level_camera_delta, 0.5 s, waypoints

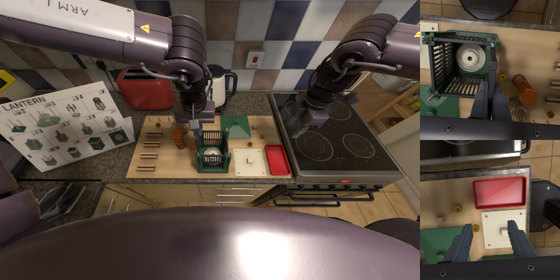R 300 405 308, 0 100 -1, 0 -1 -100, 48. L -43 391 284, 0 100 0, -100 0 1, 5. Base. Head 0 57. Camera 628, 0 84 54, 100 0 0

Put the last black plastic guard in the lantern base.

R500500500 L500586501500500500495 B500500500 E501500
